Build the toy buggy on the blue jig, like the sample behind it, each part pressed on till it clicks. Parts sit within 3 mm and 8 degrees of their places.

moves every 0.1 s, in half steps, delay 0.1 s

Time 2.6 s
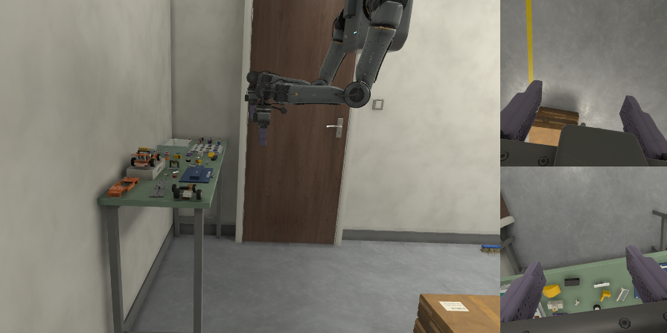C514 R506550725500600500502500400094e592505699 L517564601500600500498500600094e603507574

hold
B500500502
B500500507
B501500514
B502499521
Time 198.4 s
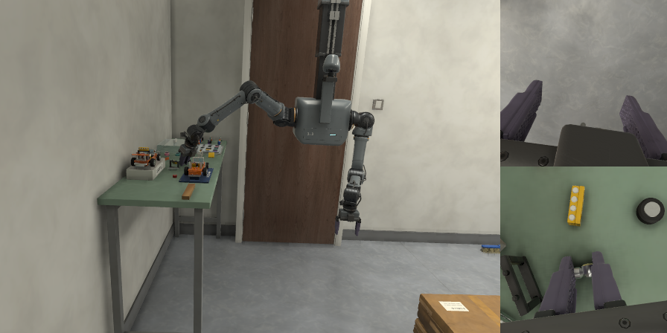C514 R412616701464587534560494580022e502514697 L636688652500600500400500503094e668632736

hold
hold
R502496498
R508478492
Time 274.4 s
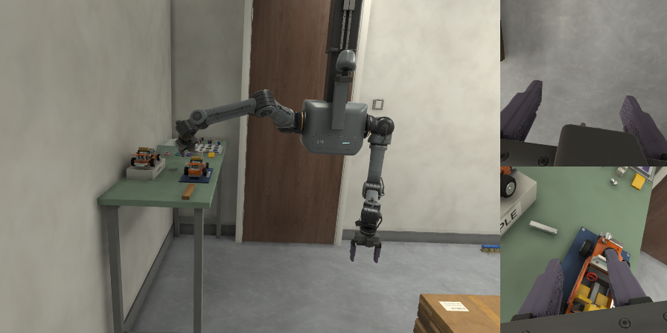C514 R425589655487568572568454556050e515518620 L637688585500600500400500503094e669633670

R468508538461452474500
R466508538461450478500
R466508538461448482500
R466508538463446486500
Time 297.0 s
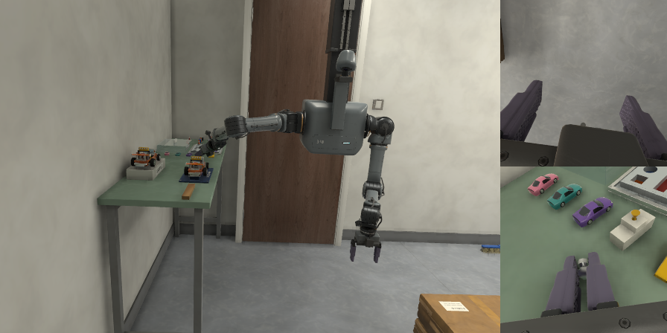C514 R425611745435556551562500579013e487551636 L637689585500600500400500503094e669633670

R501434484505494478500
R505450472508488460500
R508472462509482445500
R510488455507478440500
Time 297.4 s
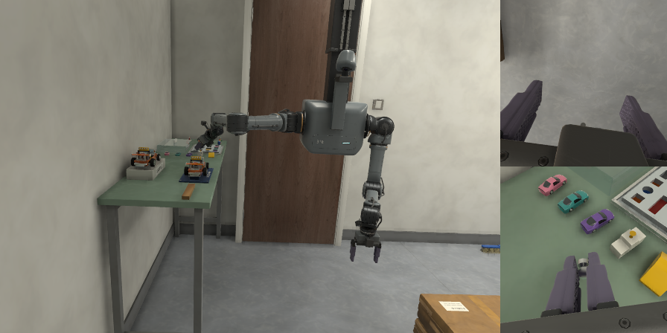C514 R426600739448570550552479583013e488546634 L637689585500600500400500503094e669633670

R510498455505476440500
R510502457503474440500
R512504457501474440500
R512504457497472442500
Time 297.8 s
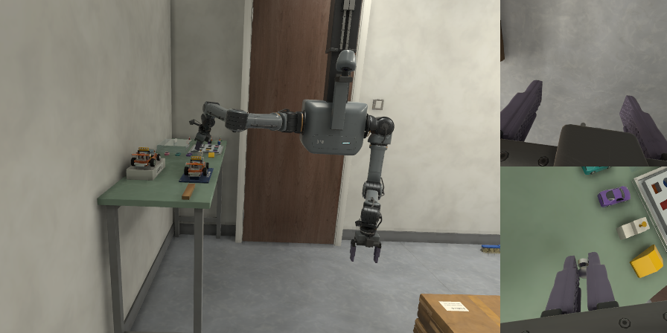C514 R429600729476586544520460589013e486543637 L637689585500600500400500503094e669633670

R512504457495472442500e483450531
R512502457491472444500e486426537
R510502455489470444500e486422545
R512502457487470445500e485426557
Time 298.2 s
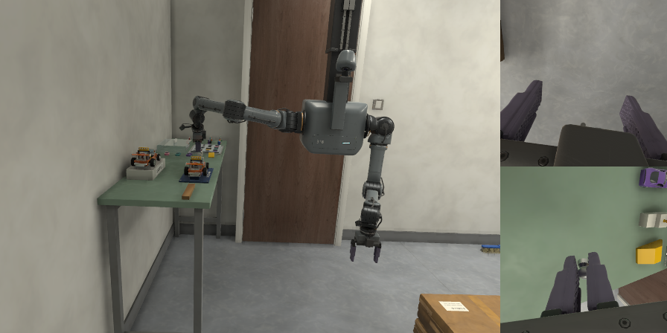C514 R431600719506593537482465592013e483530645 L637688585500600500400500503094e669632670

R512506457483472447500e481434569
R512512461482474451500e478452577
R510522463482476457500e476470579
R509536472484482467500e475492567
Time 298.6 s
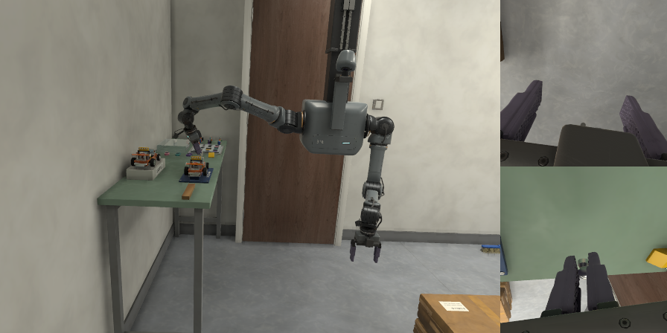C514 R433603710534590528454490588013e478519661 L637689585500600500400500503094e669633670

R505546480489488477500e476514547
R504548490495494488500e483524523
R502538498498498496500
R502520500
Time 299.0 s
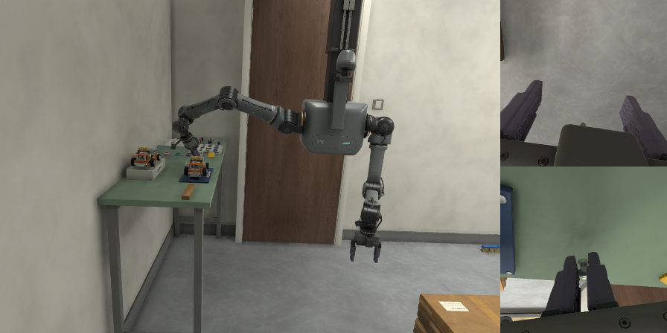C514 R434613707543587526448500585013e475522668 L637689585500600500400500503094e669633670

R500506500
hold
hold
R500504500502500500500
R500510500
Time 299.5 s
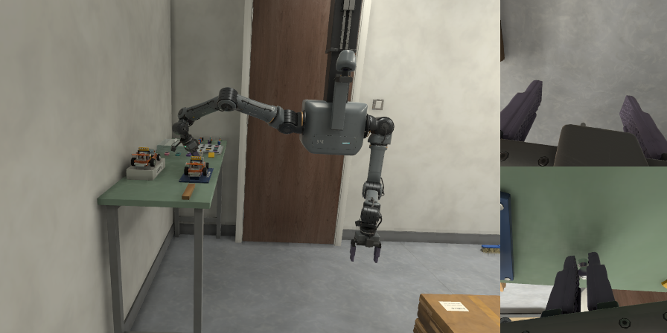C514 R434613707543587526448500585013e475523667 L637689585500600500400500503094e669633670

R500510500
R498508500
R498508500
R500506500
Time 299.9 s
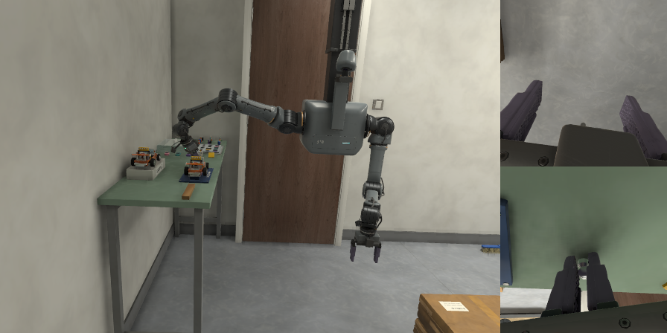C514 R434616707543587526448500585013e474524667 L637689585500600500400500503094e669633670

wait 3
R500500500500500500510
R500500500500500500509
hold
hold
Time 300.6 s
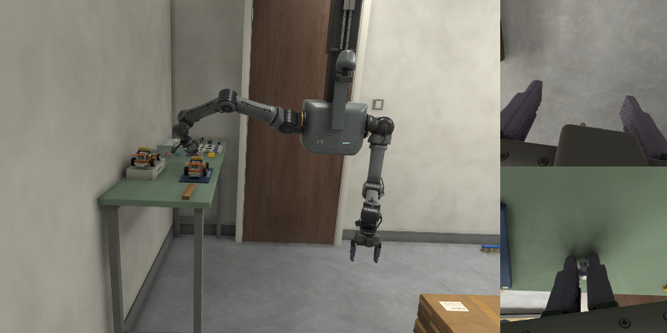C514 R434616707543587526448500585013e474525667 L637689585500600500400500503094e669633670

hold
hold
R494488496
R486466491
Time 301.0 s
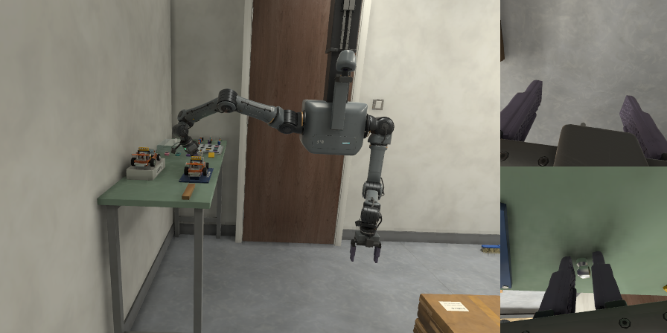C514 R434616707543587526448500585022e474524668 L637689585500600500400500503094e669633670

R481454489492488500500
R488454493480470501500
R496462498472456501503e519470479
R504476502468448504500e521468475
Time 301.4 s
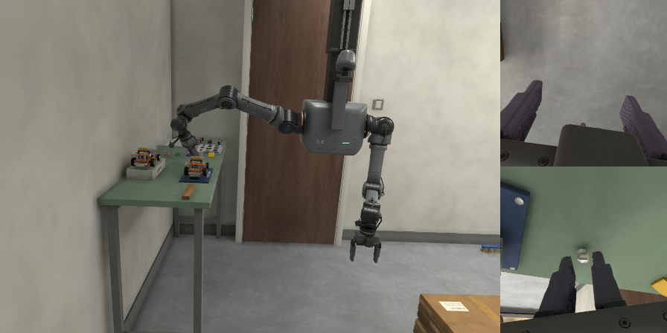C514 R431606706538589524435507576022e476518667 L637689585500600500400500503094e669633670

R506484504468444504500e521478469
R508486506472442505500e519482471
R506484506474442507500e519482475
R506484506474440507500e519480481
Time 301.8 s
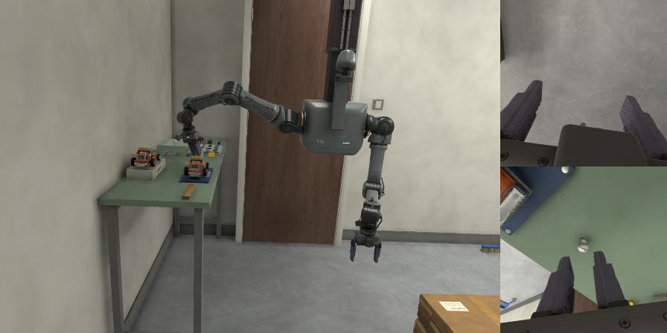C514 R432603706525595516409518538025e481513661 L637689585500600500400500503094e669633670

R508484506476440509500e515484483
R508484504478440509500e515482487
R506486504482440511500e516480491
R506488504485442513500e512488491
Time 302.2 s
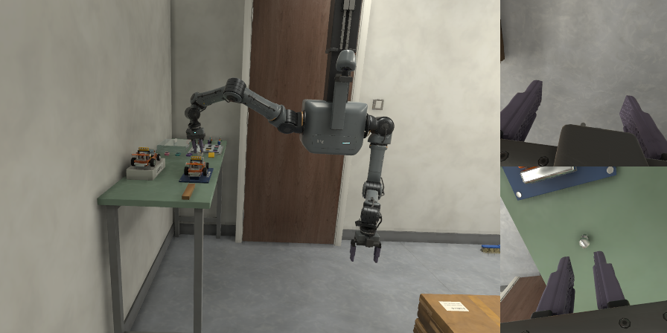C514 R434599707512599508401513491025e484509658 L637689585500600500400500503094e669632670

R506490506486448511500e510490496
R506496504490454510500e508484504
R504510504492464508500
R502526502496480504500
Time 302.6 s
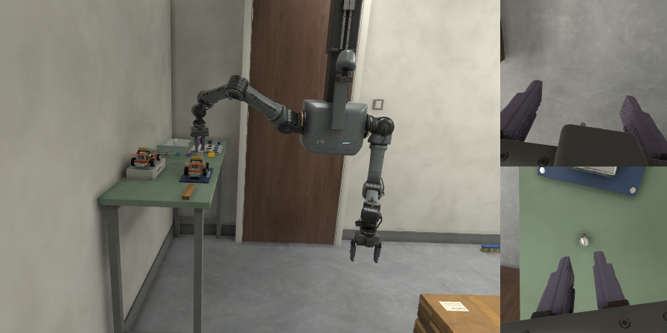C514 R435597708501600501411502454025e486507658 L637688585500600500400500503094e669633670

R502526500498492502500
R502512500
hold
hold
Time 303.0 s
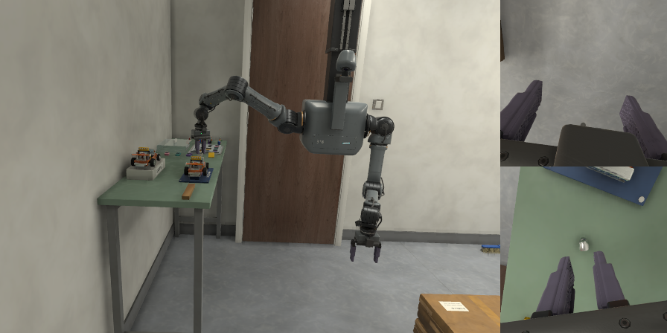C514 R435602709500600500414500448025e485509657 L637688585500600500400500503094e669633670

R500516500500498500500
R500534498
R500540498
R500538500
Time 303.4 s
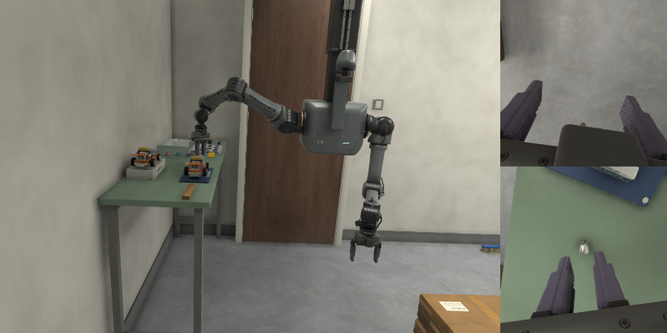C514 R435606708500600500415500448025e483511657 L637689585500600500400500503094e669633670

R500536500
R500530498500498500500
R500522500
R500516500
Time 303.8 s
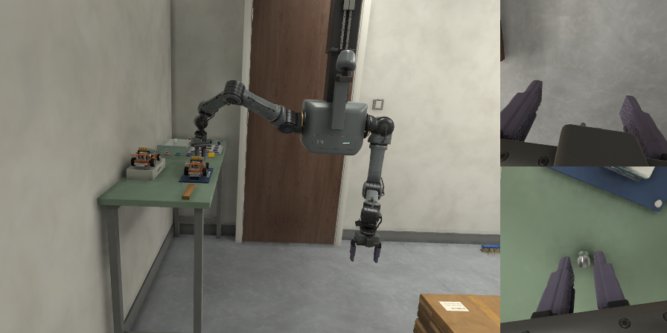C514 R435614708500600500415500447025e482515658 L637689585500600500400500503094e669633670

R500510500
hold
R500500500
R500498500500500500475
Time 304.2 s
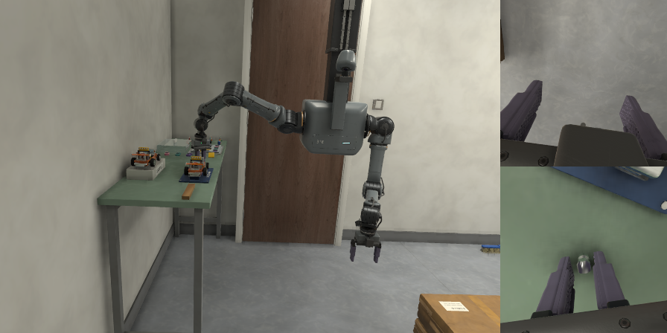C514 R435616708500600500415500447025e481515658 L637689585500600500400500503094e669633670

hold
hold
hold
hold
hold
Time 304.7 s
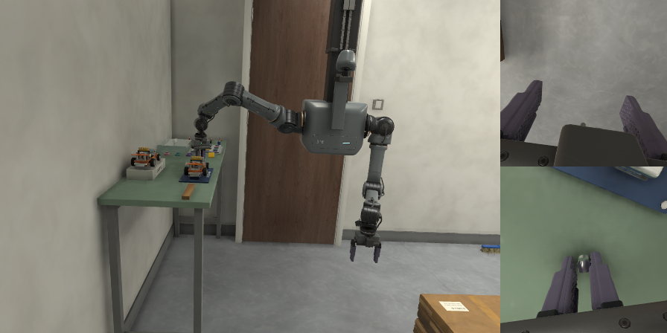C514 R435615708500600500415500447013e481515658 L637689585500600500400500503094e669633670

hold
hold
R500480500
R500456498500502500500e514476497
R501436488500506500500e524462493
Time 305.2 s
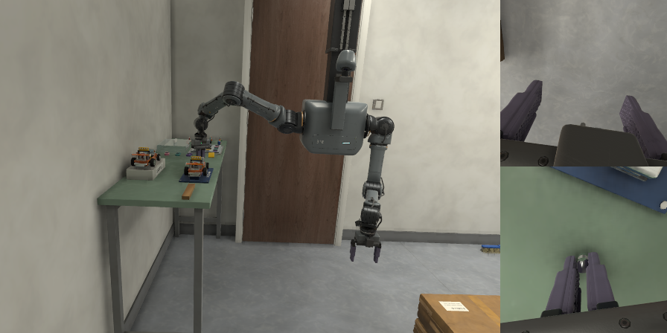C514 R436612708500600500415500447013e483513657 L637689585500600500400500503094e669633670

R507424474500514500500
R517430443500530500500
R526446413500546498500
R527458403500550498500
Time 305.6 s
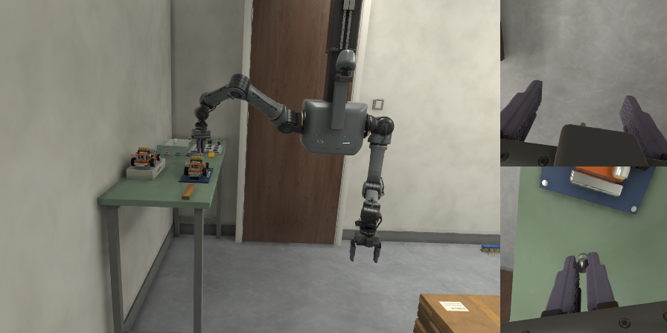C514 R438597699499600500407499463013e494503650 L637689585500600500400500503094e669632670

R526472409500548500500
R521502431500538500500
R514530455500524500500
R507540480500512500500
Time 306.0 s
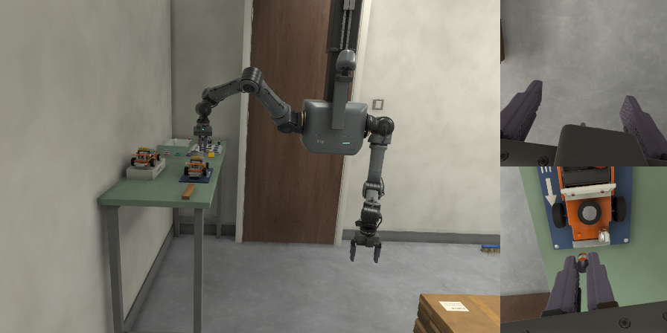C514 R443594681500600501400500494013e503500642 L637688585500600500400500503094e669632669

R502536494
R498522500
hold
hold
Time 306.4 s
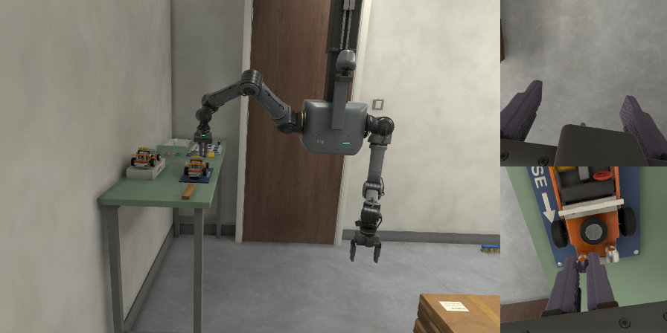C514 R443601679500600501400500497013e502502641 L637688585500600500400500503094e669632670

R500500500
hold
R500504500
R500506498
R500508498
R500508500
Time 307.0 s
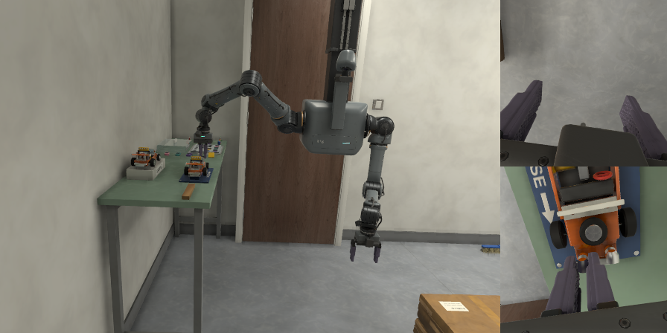C514 R443602679500600501400500497013e501502641 L637689585500600500400500503094e669632670

R500510502
R500510502
R500506500
hold
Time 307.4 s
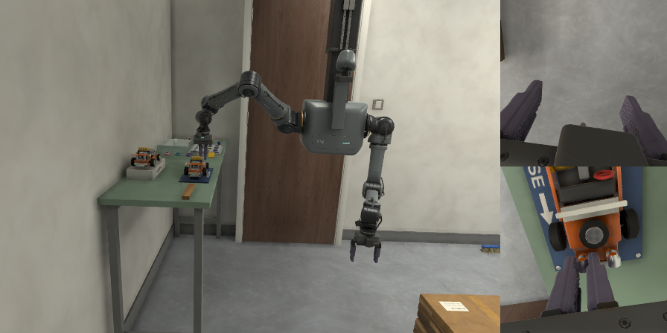C514 R443603679500600500400500497013e501503640 L637688585500600500400500503094e669632670

hold
R502512500e498498506
R504518500500502498500e494502506
R504522502
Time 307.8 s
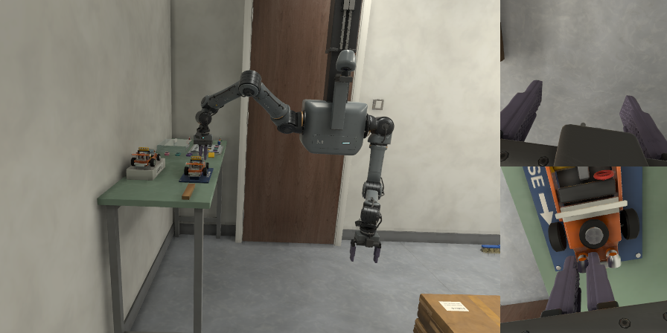C514 R443603679501600501400501498013e501502641 L637689585500600500400500503094e669633670

R506526502
R506528502
hold
hold
R504520500
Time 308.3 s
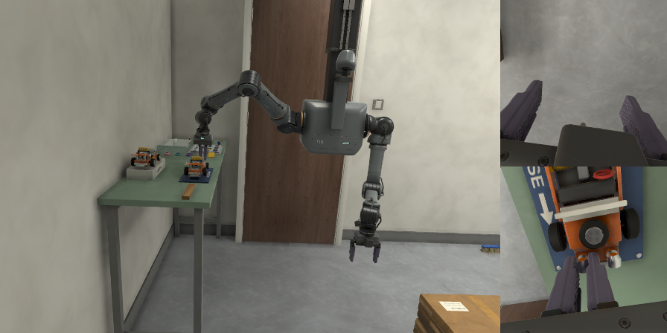C514 R443603679501600501400501498013e501503641 L636689585500600500400500503094e669633670

R502512500
R502506500
R500502500498500502510
R500500500498498502506
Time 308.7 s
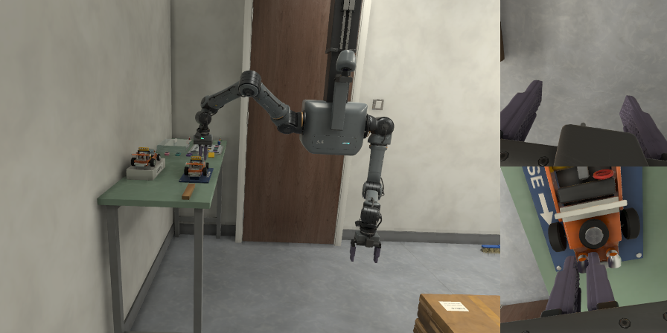C514 R443603679500600500400500498013e501503641 L637689585500600500400500503094e669633670

hold
R500500500500500500500
hold
hold
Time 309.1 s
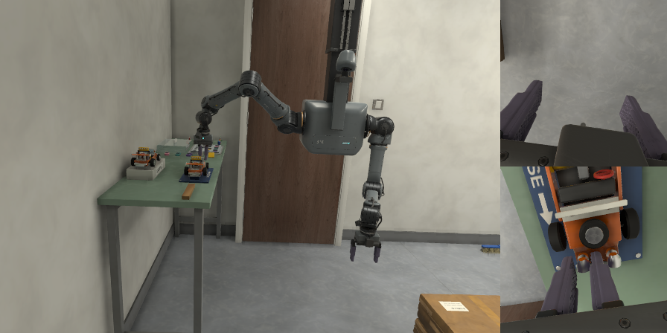C514 R443603679500600500400500497019e501503641 L637688585500600500400500503094e669633670

R500496500
R500472500
R500446498
R500428498
R500422500500500500540
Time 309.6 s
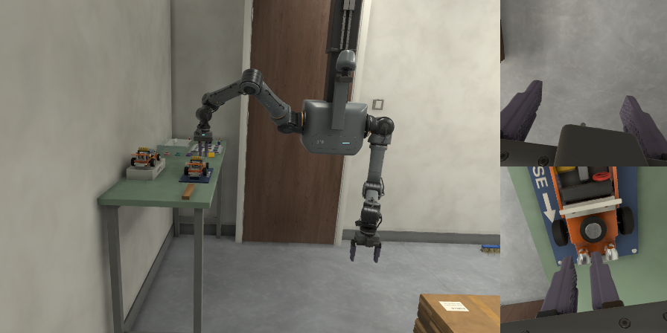C514 R443595679500600500400500497019e505498642 L637688585500600500400500503094e669633670

R498432502500500498540
R500448502500500498540
R500472500500500500540
R500492500500500500540
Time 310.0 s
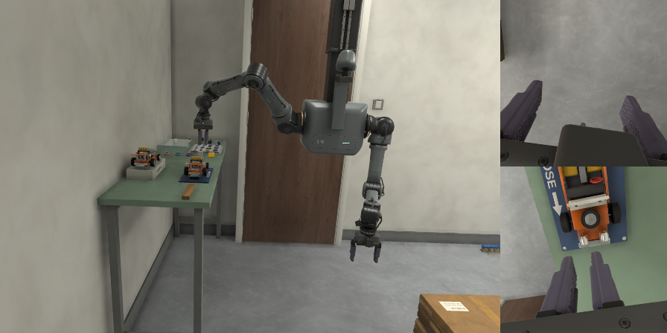C514 R443581679500600500400500497033e508493644 L637689585500600500400500503094e669633670

R500502500500500500540
R500502500500500500539
hold
hold
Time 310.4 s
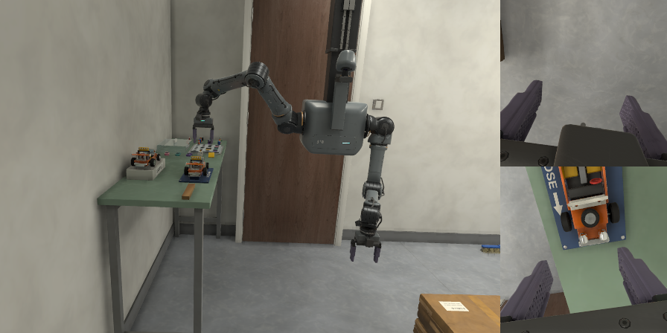C514 R443581679500600500400500497091e508493644 L637688585500600500400500503094e669633670

hold
hold
hold
hold
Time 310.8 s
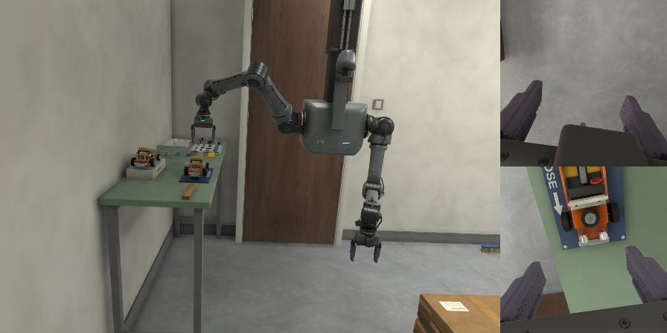C514 R443581679500600500400500497094e508493644 L637688585500600500400500503094e669633670

hold
hold
hold
hold
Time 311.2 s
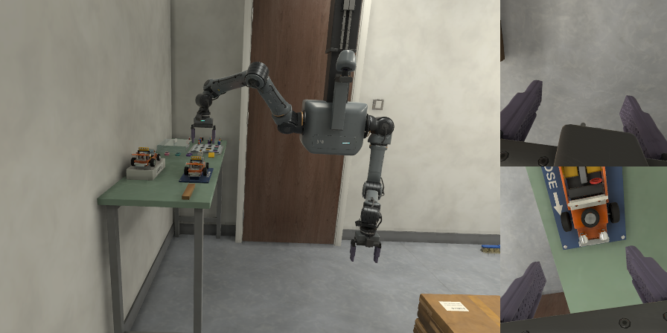C514 R443581679500600500400500497094e508493644 L637688585500600500400500503094e669633670

done
